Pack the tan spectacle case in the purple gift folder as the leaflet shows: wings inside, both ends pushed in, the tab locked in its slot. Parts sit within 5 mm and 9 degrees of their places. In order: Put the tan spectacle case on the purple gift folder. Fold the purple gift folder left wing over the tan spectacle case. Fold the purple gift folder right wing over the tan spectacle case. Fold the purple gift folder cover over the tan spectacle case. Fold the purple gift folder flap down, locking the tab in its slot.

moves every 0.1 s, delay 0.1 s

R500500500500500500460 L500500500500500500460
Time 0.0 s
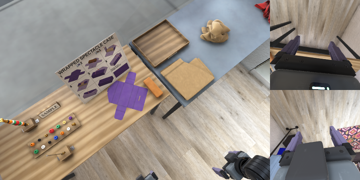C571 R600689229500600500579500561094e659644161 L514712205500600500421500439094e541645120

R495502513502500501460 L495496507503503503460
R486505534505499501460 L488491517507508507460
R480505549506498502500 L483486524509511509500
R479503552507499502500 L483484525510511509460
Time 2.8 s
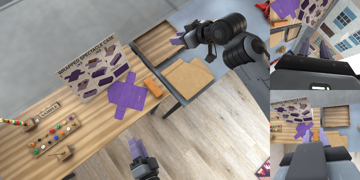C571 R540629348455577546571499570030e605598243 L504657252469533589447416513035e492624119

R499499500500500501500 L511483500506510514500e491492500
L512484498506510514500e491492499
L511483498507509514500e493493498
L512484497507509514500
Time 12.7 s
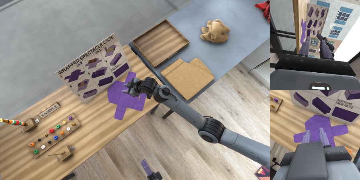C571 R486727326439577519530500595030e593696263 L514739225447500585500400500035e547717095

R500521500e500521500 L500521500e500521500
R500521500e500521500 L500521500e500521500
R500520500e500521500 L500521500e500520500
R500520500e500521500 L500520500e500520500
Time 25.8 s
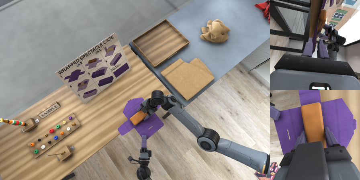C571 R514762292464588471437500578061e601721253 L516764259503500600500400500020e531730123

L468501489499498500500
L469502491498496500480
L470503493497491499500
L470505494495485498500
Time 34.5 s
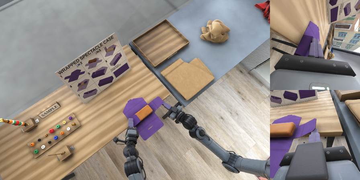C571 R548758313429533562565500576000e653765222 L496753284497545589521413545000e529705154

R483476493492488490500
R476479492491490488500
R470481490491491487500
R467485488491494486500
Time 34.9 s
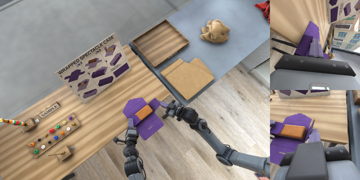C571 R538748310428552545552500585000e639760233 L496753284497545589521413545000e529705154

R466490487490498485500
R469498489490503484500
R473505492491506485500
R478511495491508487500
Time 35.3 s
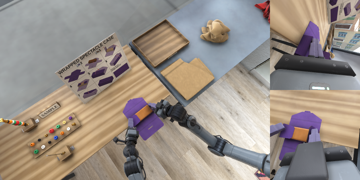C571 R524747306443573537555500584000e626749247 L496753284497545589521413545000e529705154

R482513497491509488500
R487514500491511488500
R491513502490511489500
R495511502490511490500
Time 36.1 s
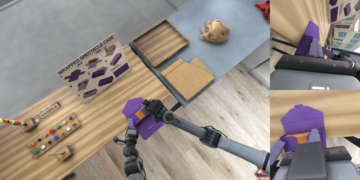C571 R517754306482596522578500563000e605724256 L496753284497545589521413545000e529705154

R492502492495501496540
R491502491497500498540
R491501491497500498540
R491501491497500498540
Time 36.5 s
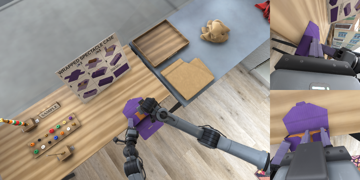C571 R512754303487598516578500562051e600716255 L496753284497545589521413545000e529705154

R490501491497500498532
R490501492497500498500
R491500492497500498500
R495500494498500499500
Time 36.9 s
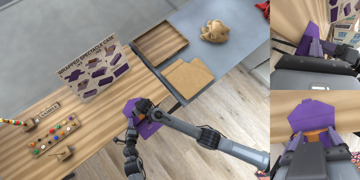C571 R508755299491599512579500562083e595705254 L496753284497545589521413545000e529705154

R498500497
R500505499
R500507500
R500507500
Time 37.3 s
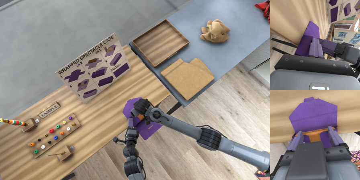C571 R507755299491599511578500562083e594703253 L496753284497545589521413545000e529705154

hold
hold
L505498482503496499500
L509493465506492499500
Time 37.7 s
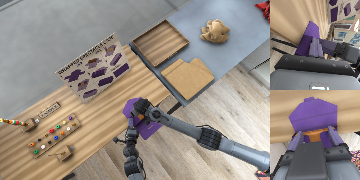C571 R507755299491599511578500562083e594702253 L496752282495543590520412543000e527707150

R501507498 L512497454507491499500
L515505455508491499540
R503507499 L517515458508491499540
R504507500 L516522462508491499540
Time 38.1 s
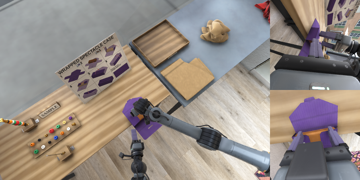C571 R507755299491599511578500562083e594703253 L502754263482534593513408536000e524717124

R505507501 L512532471508491499540
R506507502 L511541481508491499540e518530488
R507507503 L511546488508491499540e521532498
R508507503 L511545491509491499540e524534504
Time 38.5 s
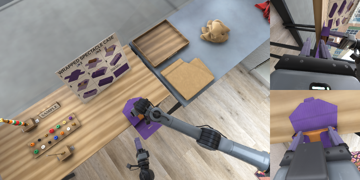C571 R508755300491599511578500562082e594704254 L506770254470523593508404526044e531730117

L519538499508490499540
L528527509508490499532
L536513520508491499500
L539502526508491499500
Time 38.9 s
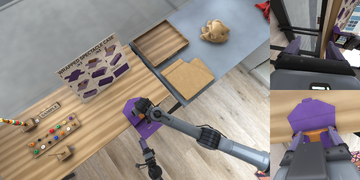C571 R508755300491599512578500562082e595705254 L517782257458512590503401515090e544744125

L539496529508490499500
L539496529507490499500
L539496528507491499500
L536496525507492499500
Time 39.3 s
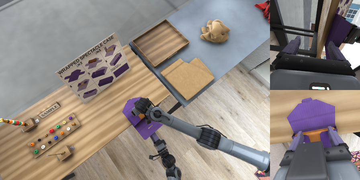C571 R509755300491599512578500562083e595705254 L533780270446503584501400504090e562752143

L523497515505495499500
L509499504
L500501498500499500500
hold
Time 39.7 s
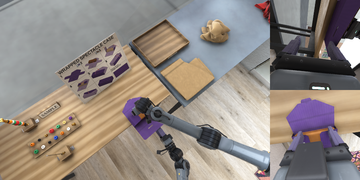C571 R509755301491599512578499562083e595705254 L539780275442500581500400500090e569753149

hold
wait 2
L501501498
L502502498
hold
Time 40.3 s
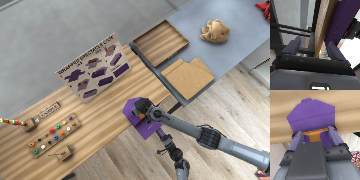C571 R509755300491599512578499562083e595705254 L539780275442500581500400500090e570753149

hold
hold
R501508498499500500505 L500493499500498500500
R501508497 L499484500500496500500e496496503
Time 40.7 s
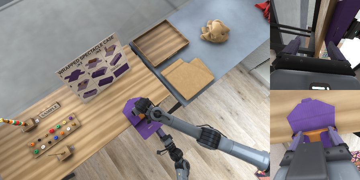C571 R509755300492599512578499562083e595705254 L539779274441500580500400500090e570753149

R500507497 L498479502e492494502
R499507496 L496476503
L493474506499500500500
L490472510498500499500
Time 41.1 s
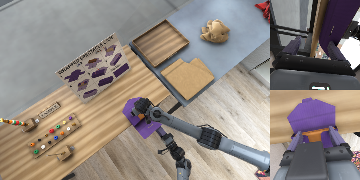C571 R508755300492599512578499562088e594703254 L537768276439500579500400500090e566750150

L488473514496500497500
L485477516494500495500
L482482520493500494500
L480487523493500495500
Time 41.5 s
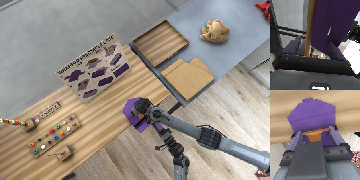C571 R508755300492599512578499562088e594703254 L531758284439511579493401509090e560745154

L481495523495500496500
L484502520497500498500
L488506514499500499500
L493507509
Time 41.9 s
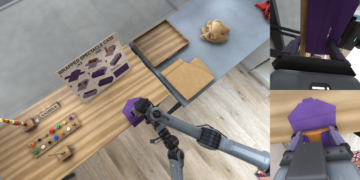C571 R508755300492599512578499562088e594703254 L523757293440517578490401513090e561740162

L496506505
L497505503
hold
hold
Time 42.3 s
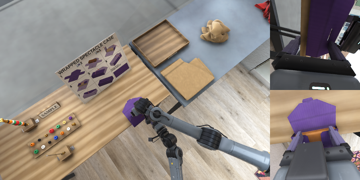C571 R508755300492599512578499562088e594703254 L522759295439516578490401512090e562739164

R500501499501499502500
R498494502504497504500
R494488507509498508500 L498506502
R491485511512499510500 L497509503
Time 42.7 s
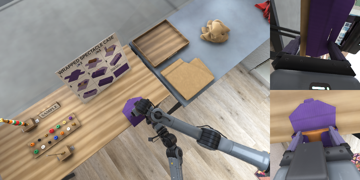C571 R507752301485597518577500564088e596710254 L522759295439516578490401513091e562739165

R494492507508500507500 L497511504
R498497502 L497513503
L498515502
R500500499 L499514501
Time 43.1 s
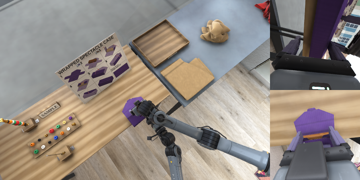C571 R505750303479595525577500564088e598714254 L520763297440516578490401513091e564738168

R503503493497500498500 L500510499
R505506487494500495500
R504510490494500495500
R503512495495500496500 L501502498500500500460
